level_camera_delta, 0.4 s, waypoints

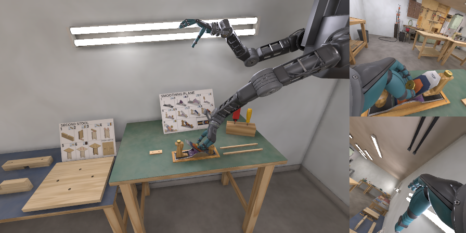R 68 28 974, -81 57 -11, -56 -82 -8, 96, tips 15 -12 123, 21 106 124, 4 106 125, -13 107 122. L 115 605 751, -69 72 -9, -15 -2 99, 24, tips 17 -24 125, 24 -64 125, 6 -63 125, -10 -43 56. Base. Camera 680, -3 47 88, 100 5 0

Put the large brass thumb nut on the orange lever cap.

R500500500t500500500i500500500m500500500r500500500 L504504499480520497485t498492498i500503499m500502499r500500500 B500500500
